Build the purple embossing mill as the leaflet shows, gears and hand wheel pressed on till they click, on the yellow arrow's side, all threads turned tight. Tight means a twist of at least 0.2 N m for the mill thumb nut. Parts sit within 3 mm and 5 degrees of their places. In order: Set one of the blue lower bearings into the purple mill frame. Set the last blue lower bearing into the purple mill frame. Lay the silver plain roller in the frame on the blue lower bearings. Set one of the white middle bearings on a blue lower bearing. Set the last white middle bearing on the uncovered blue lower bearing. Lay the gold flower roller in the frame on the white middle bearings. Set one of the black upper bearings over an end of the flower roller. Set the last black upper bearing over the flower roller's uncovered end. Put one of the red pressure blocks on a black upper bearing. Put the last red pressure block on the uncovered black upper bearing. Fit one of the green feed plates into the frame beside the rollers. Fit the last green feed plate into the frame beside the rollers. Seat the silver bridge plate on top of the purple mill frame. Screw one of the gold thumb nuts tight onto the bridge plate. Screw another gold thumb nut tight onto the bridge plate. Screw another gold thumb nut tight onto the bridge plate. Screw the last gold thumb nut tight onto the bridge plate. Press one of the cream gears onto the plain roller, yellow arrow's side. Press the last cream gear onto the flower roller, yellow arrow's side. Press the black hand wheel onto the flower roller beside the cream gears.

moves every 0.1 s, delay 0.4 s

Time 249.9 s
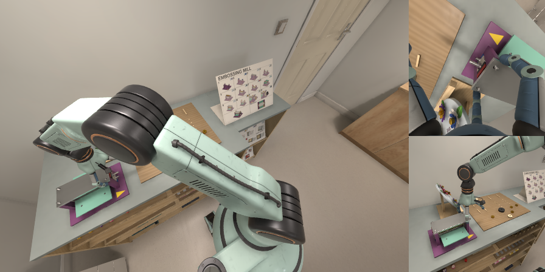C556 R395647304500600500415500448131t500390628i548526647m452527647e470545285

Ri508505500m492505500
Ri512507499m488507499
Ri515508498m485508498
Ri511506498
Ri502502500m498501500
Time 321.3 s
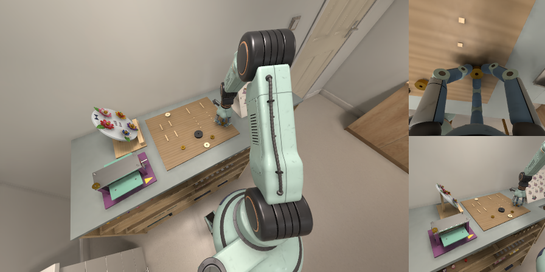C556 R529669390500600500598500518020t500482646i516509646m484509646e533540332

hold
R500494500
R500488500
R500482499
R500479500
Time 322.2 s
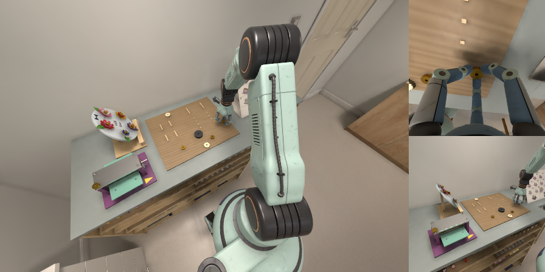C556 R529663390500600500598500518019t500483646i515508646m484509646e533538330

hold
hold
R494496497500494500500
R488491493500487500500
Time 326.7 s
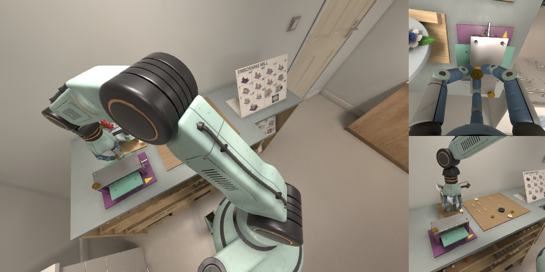C556 R405633315501600499514499401019t500483646i515509646m484509646e481535289

R471501482500468501500
R474504483500471501500
R478508487500476500500
R486513492500485500500
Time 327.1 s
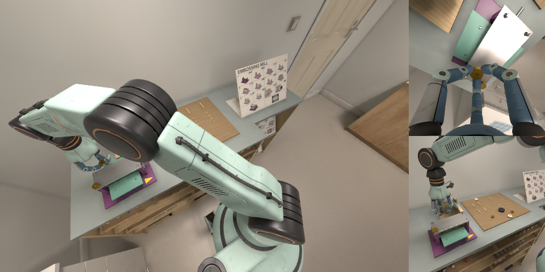C556 R392633307502600500560499420019t500483646i515509646m484509646e472543285

R495516497
R500510500
R501503501500500501500
hold
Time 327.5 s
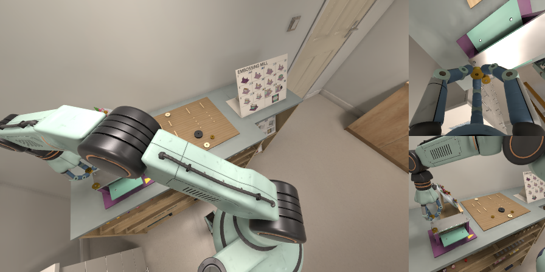C556 R381635300502600500587498450019t500483646i515509646m484509646e464554282

hold
hold
hold
R500500500
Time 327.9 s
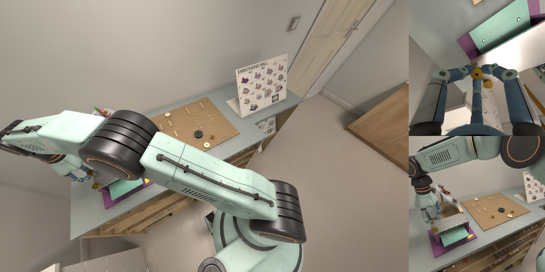C556 R381639300501600500588499452019t500483646i515509646m484509646e462556282

hold
hold
R499502501
R498504502499500500500
R498504502
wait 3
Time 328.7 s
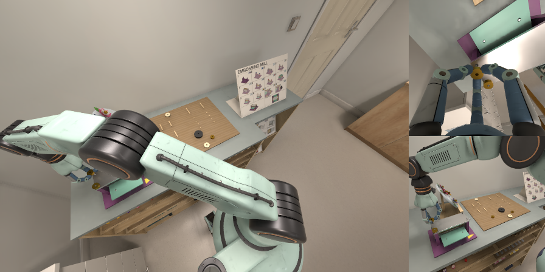C556 R380640300501600500588499452019t500483646i515509646m484509646e462556282

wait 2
R501501500501500500500
R501503500
R500504500
R500503500
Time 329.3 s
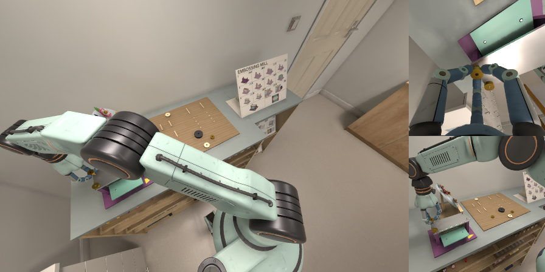C556 R380640301501600499588499452019t500483646i515509646m484509646e462557282

hold
hold
hold
hold
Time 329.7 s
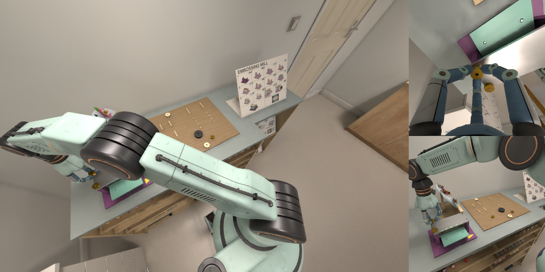C556 R380642301501600500588499452019t500483646i515509646m484509646e462557282

R500501500
R500503500
R500503500
R500503500500504500500
R501502500500523500500
R501501500500543500500
R501500500500552500500t499512494i482493491
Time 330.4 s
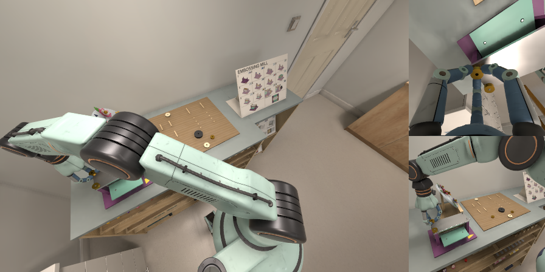C556 R380642301501600500588499452019t500483646i515509646m484509646e462557282

R501500500500553500500
R501500499500553500500
R500500499500553500500
R500500499499554500500
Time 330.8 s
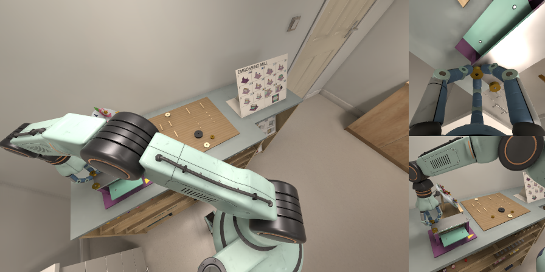C556 R380643301501600500566499425019t500483646i515509646m484510646e462557282

R500500499499554500500
R500500499500554500500
R500500498500553499500
R499500498500553500500
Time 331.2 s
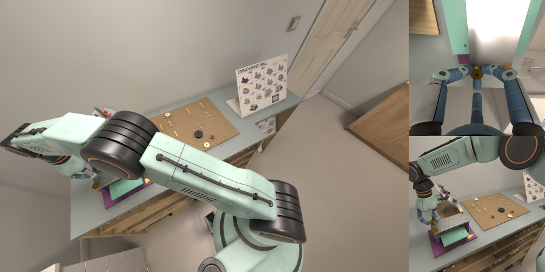C556 R380643300501600500492500400019t500483646i515509646m484510646e462557282

R499500499500554500500
R499500499499554500500
R499500499499554500500
R499500499500554500500
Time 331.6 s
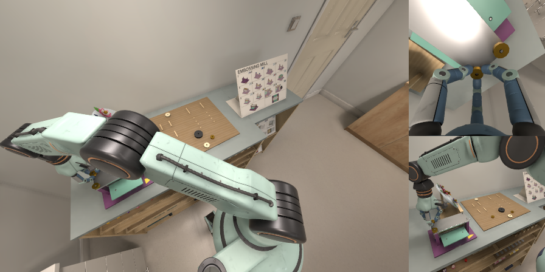C556 R380643300500600499421500438019t500483646i515509646m484510646e462557282

R499500499500554500500
R499500500500554500500
R498500500500554500500
R498500500500554500500
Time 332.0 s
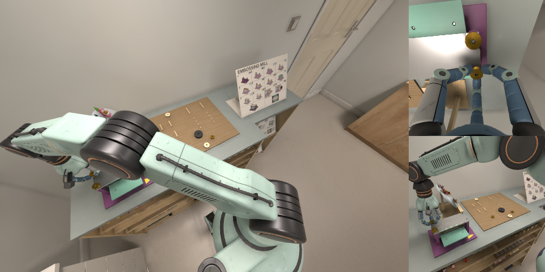C556 R380643300500600499401500515019t500483646i514509646m484509646e462556282

R499500500500554500500
R499500500500553500500
R499500501500554500500
R499499501500553500500
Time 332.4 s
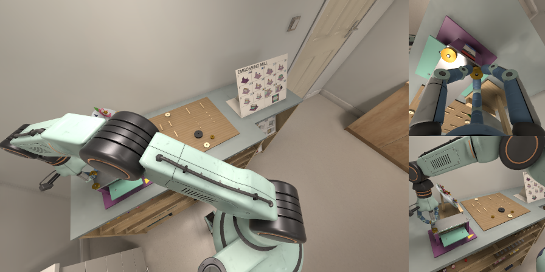C556 R380643300500600500444500583019t500483646i514509646m484510647e462557282

R499499501500553500500
R500500501500555500500
R500500501500554500500
R500499501500554500500
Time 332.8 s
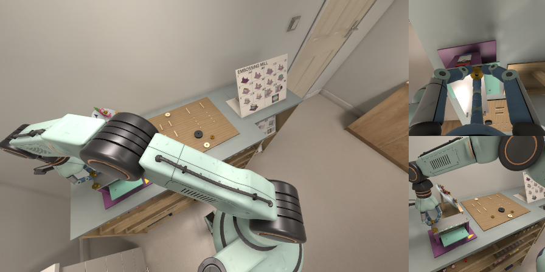C556 R380643300500600500523500597019t500483646i514509646m484510647e461557282

R500499501500550500500
R500500500500531500500
hold
R500499500
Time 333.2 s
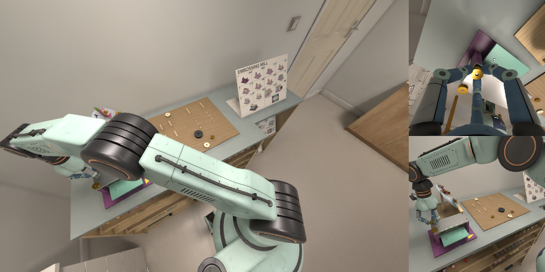C556 R380643300501600500581499558019t500483646i514509647m484510647e461558282

R500499500500500500500
hold
Rt499509496i487494493m515492492
Rt500503499i495498498m505497498
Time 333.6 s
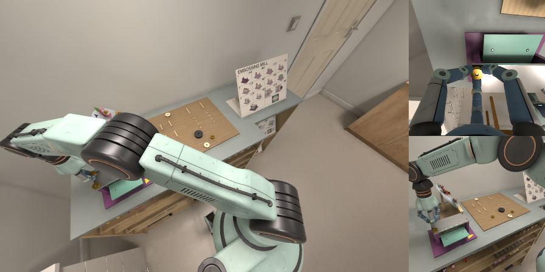C556 R380643301501600500600499504019t500484646i514509647m484510647e461558282

Rt500499500i501501500m499501500
R500500500t500497500i502501500m497502500
Rt500495500i504502500m496502500
Rt500492500i507504499m495503499
Rt500494501i506503500m496502500
Ri504501500
R500500500500497500500i501500500m499500500
R500500500500477500500
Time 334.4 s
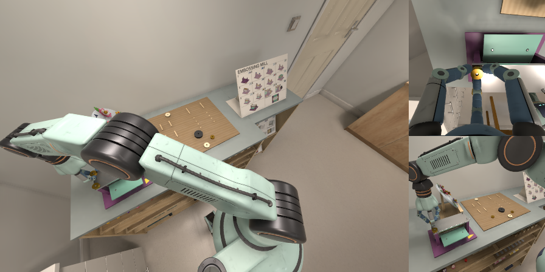C556 R380643301501600500600499504026t500480646i517511647m481511647e461558282

R500500500500457500500
R500500500500448501500
R500500500500445501500
R500500500500445500500
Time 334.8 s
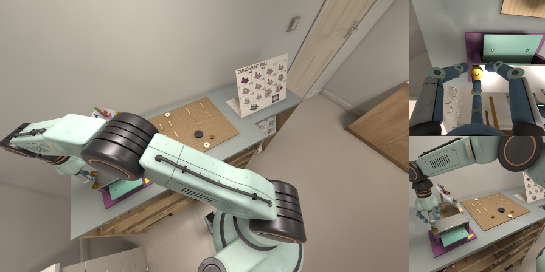C556 R380643301501600500600499506036t500474647i522513647m477513647e461558282

R500500500500446500500
R500500500500446500500
R500500501500446501500
R500500500500446501500
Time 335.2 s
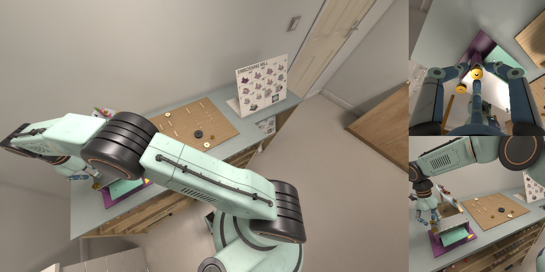C556 R380643301500600500570500571036t500474647i522513646m477513647e462557282

R500500500500445500500
R500500500500446500500
R500500500500446500500
R500500500500446500500
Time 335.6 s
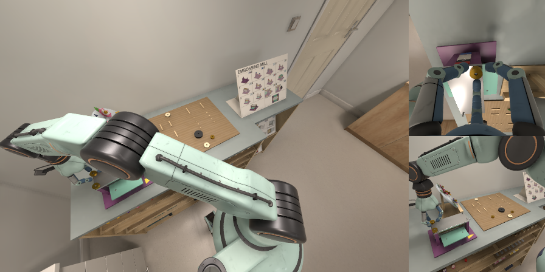C556 R380643301500600500496500600036t500474647i522513646m477513647e462557282

R500500500500446500500
R500500500500447500500
R500500500500446500500
R500500500500446500500
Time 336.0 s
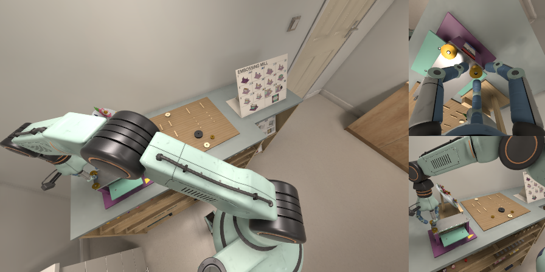C556 R380643301499600499423500564036t500474647i522513646m477513647e462557282

R500500500500446500500
R500500500500446501500
R500500500500446501500
R500500500501446500500
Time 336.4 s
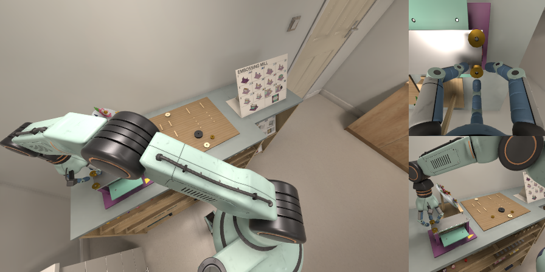C556 R380643301500600499401500487036t500474647i522513646m477513647e462557283

R500500500501446500500
R500500499500445500500
R500500500500445500500
R500500500500445500500
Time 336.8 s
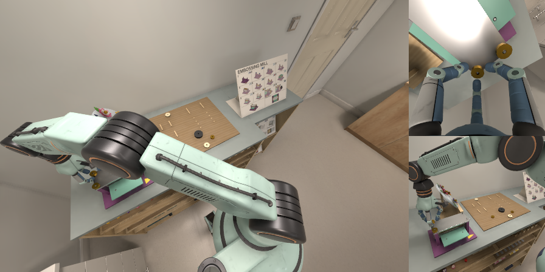C556 R380643301500600498442499418036t500474647i522513646m477513647e462557283

R500500500500446500500
R500500500500447500500
R500500500500450500500
R500500500500469501500
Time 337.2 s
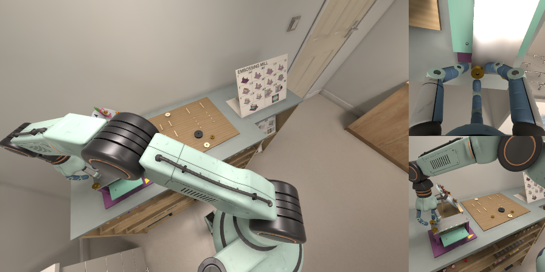C556 R380643301501600499522499402036t500474647i522513646m477513647e461558282

R500500500500489501500
hold
hold
hold
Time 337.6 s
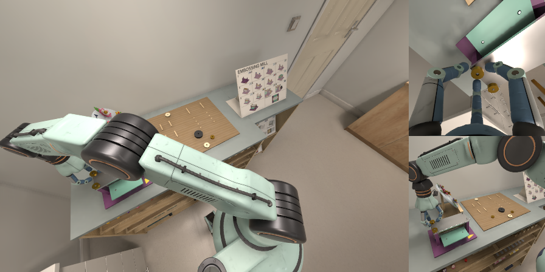C556 R380643301501600500585499448036t500474647i522513646m477513647e461558282

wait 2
Rt500506500i496497500m504498500
hold
R500501499t500506500m504498500
Rt500506500i496498500m504497500
Rt500506500i496498500m504497500
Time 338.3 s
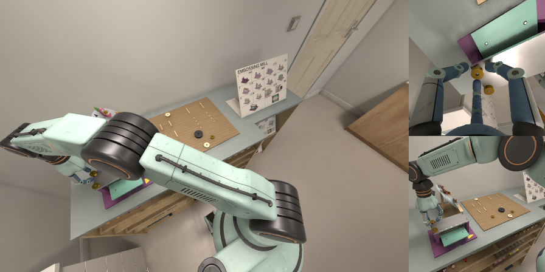C556 R380643301500600500590499456036t500474647i522513646m477513647e462558282

R501500499500504499500t500501500i496498500m504497500
R501500499500523499500t500502499i499499500m501500500
R500501500500543500500t500508496i493496496m507496496
R500501500500553500500t500514494i486493493m512493493
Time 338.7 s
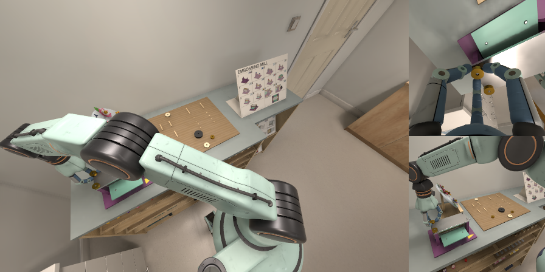C556 R380643300500600500590499456026t500480647i519511646m481511647e462557282

R501500500500555500500t500517491i481491489m516490490
R501500499499554500500t500517492
R500500499499554500500
R500499499500554500500t500515493
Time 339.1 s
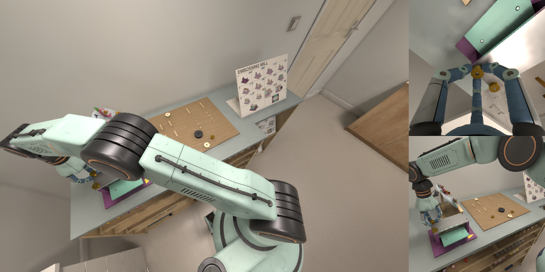C556 R380643300501600500570499429021t500482647i517509647m484509647e461558282

R500499498500555499500
R500499498499554500500
R499499499500554500500
R499499499500554500500
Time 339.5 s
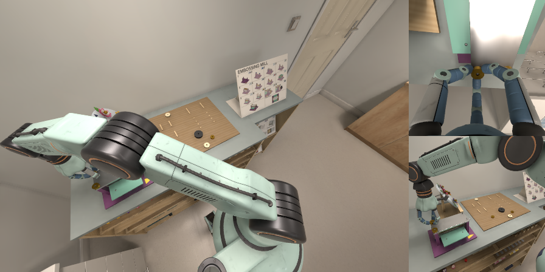C556 R380644300500600499495499400019t500483647i516509646m485508646e462558282

R499499498500554500500
R499499499500554500500
R499499499500554501500
R499499499500554501500
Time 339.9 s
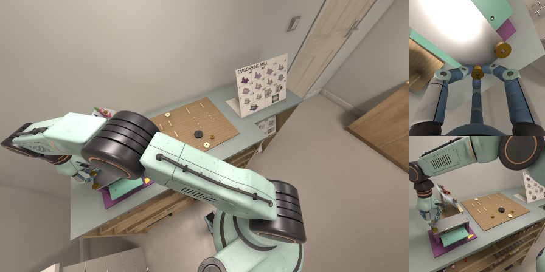C556 R380644300500600499422500437019t500483647i516509646m485508646e462557282

R498499499499555500500
R498499500499553500500
R498499500500554500500
R499499500501555500500i484490491
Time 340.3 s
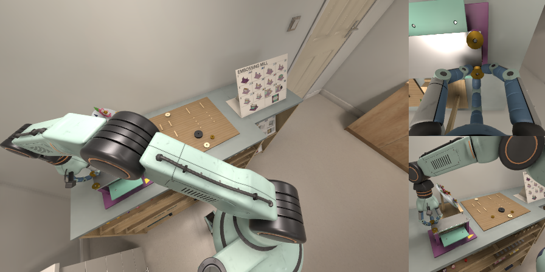C556 R380644300500600500401500514019t500483647i516509646m485508646e462557282

R499499500501555501500
R499499501500554501500
R499499501500554500500
R499499501500554500500
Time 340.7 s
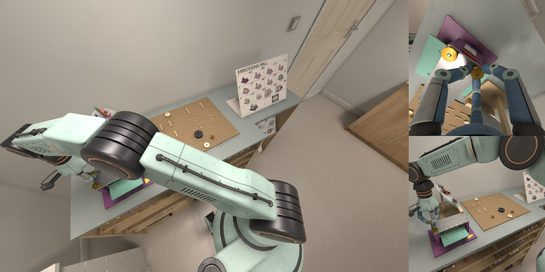C556 R380644300500600499443501582019t500483647i516509646m484508646e462557282

R499499501500554500500
R500499501500554500500
R500499501500554500500
R500499501500554500500
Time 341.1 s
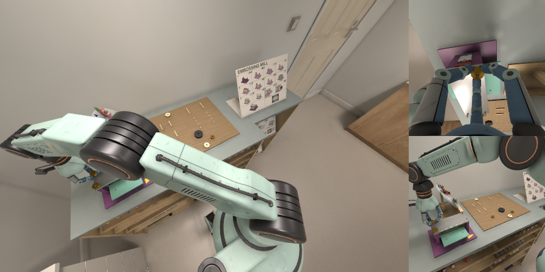C556 R380644300500600500523500597019t500483647i516508646m485509646e462557282

R500499501500550500500
R500499500500531499500
R501499500500511499500t500516492i483492490m515490491
hold
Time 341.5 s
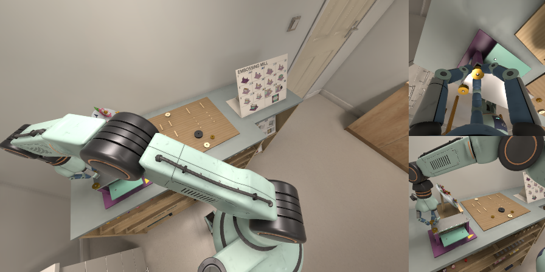C556 R380644300500600500587500549019t500483647i516508646m485509646e462557282

Rt500512495i488495494m509493495
Rt500509496i490495495m508494496
Rt500503499i497498499m503498499
Rt500499500i501500500m500501500
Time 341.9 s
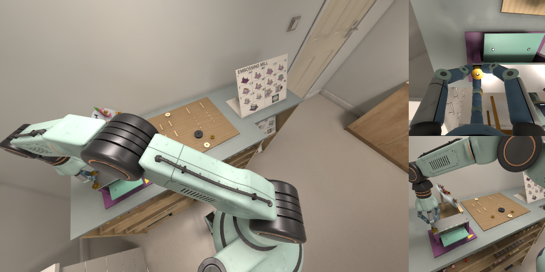C556 R380644300501600500600499503019t500483647i516508646m485509646e462558282

Rt500497500i503501500m498502500
Rt500496499i504502499m496503499
Rt500492499i506504500m493505500
Ri504503500m496503500
Rt500496500
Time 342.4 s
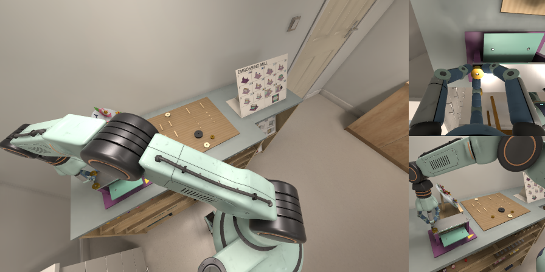C556 R380644300501600500600499503023t500481647i517509647m483509646e461558282

R500500500500496500500
R500500500500477500500t500501500
R500500500500457501500
R500500500500448501500
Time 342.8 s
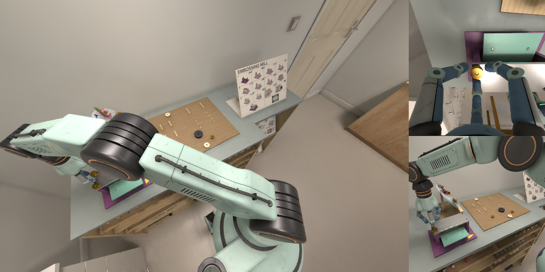C556 R380643300501600500600499503036t500473646i522512646m478513646e461558282

R500500500500446500500
R500500500500446500500
R500500500500445500500
R500500500500446500500
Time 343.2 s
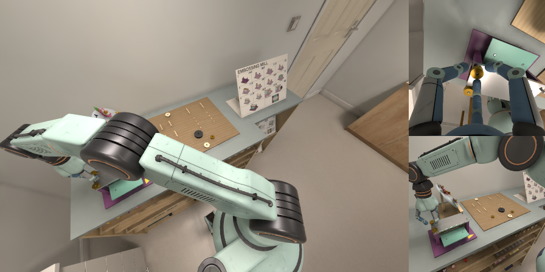C556 R380643300500600500589500546036t500474646i523513646m478513646e462557282

R500500500500445501500
R500500500500446501500
R500500500500446500500
R500500500500446500500
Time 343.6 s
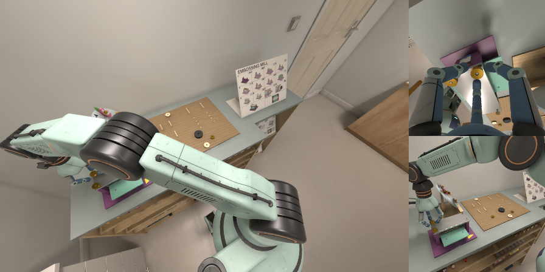C556 R380643300500600500526500597036t500474646i523513646m478513646e462557282

R500500501500446500500
R500500500500446500500
R500500500500446500500
R500500500500446500500
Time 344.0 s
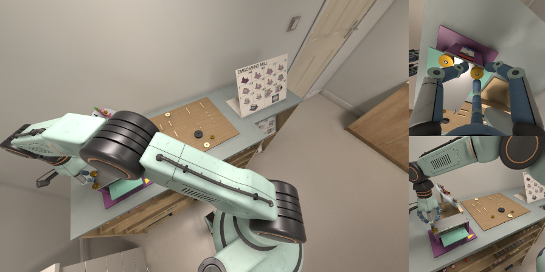C556 R380644300499600500446500584036t500474646i523513646m478513646e462556282

R500500500500447500500
R500500500500446500500
R500500500500445500500
R500500500500445500500
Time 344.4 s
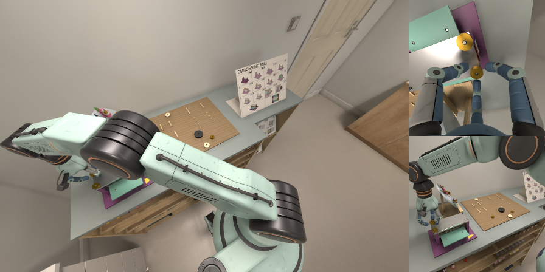C556 R380643300500600499402500517036t500474646i523513646m478513646e462557282

R500500500500446500500
R500500500500446501500
R499500500500446501500
R500500500500446500500
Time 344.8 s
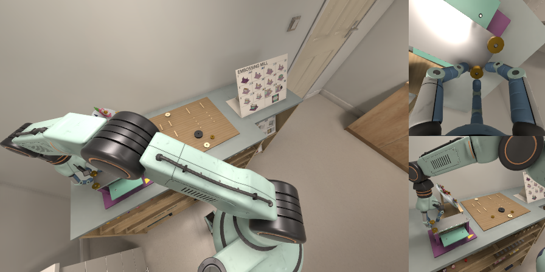C556 R380643300500600499420499440036t500474646i523513646m478513646e462557282

R500500499501447500500
R500500499500445500500
R500500500500446500500
R500500501500447501500
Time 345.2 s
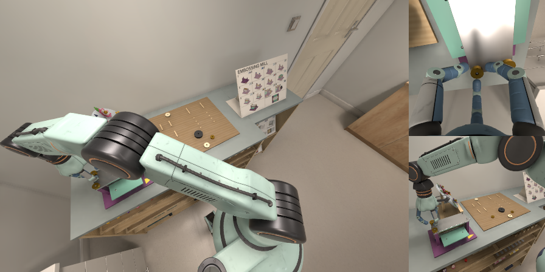C556 R380644300501600498491499400036t500474646i523513646m478513646e462558283

R500500500500450501500
R500500500500468500500
R500500500500489500500
hold
